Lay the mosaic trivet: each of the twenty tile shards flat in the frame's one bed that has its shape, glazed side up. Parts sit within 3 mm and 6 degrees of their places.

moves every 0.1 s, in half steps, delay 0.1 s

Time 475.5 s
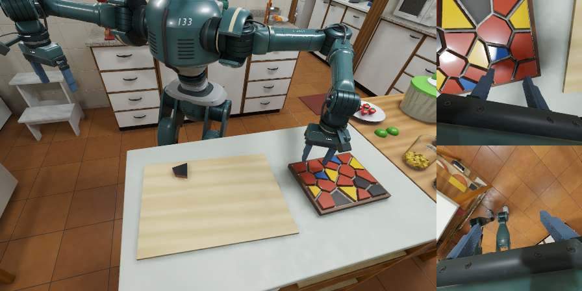C544 R382593405499600500407499536110e345549469 L585627362501600498402501521054e605559434

L378494494503490500500e497508442
L373498494501488501500
L373500494500488500500
L374502495500488500500
L373500494501488501500
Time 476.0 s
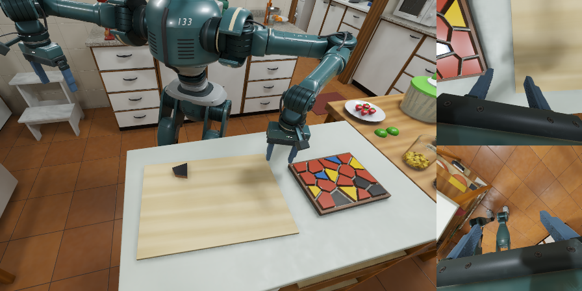C544 R382593405499600500407499536110e345549469 L552626361501600499401501512058e601561414

L373500494501488501500
L371500495501490501500
L371500493501490501500
L373500491500488500500e423508393
L371500493499488501500e411504400
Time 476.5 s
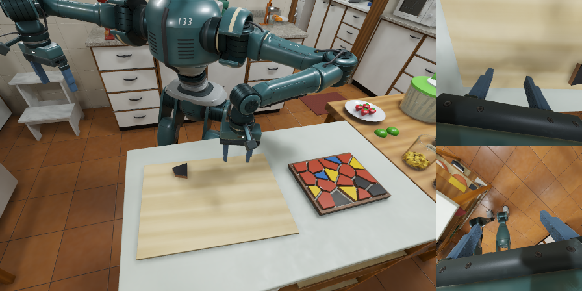C544 R382593405499600500407499536110e345549469 L518626359501600500400501502058e585564385

L371502493499488501500e399508408
L373508494501488501500e393512420
L378512494501490501500e393512434
L408518496500492500500
L442520497499494501500
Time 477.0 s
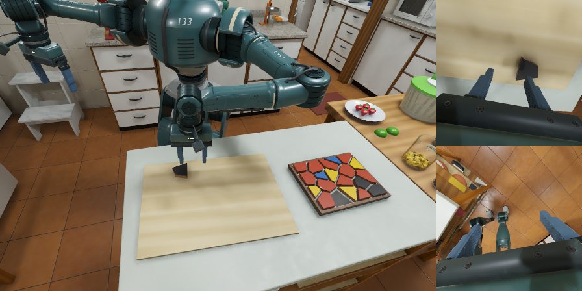C544 R382593405499600500407499536110e345549469 L488628358500600500400500492058e562566368

L475514497
hold
hold
hold
hold
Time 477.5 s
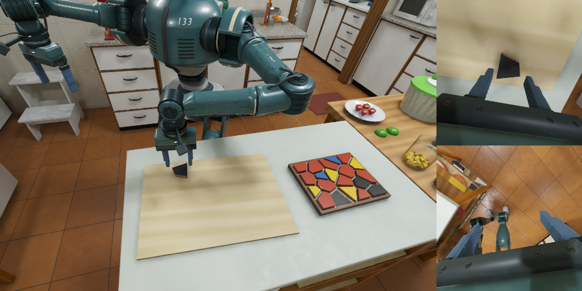C544 R382593405499600500407499536110e345549469 L480631358500600499401500490058e555568365

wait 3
L500510500
L500520500
L500526500
L500524500499500499500
L500516500
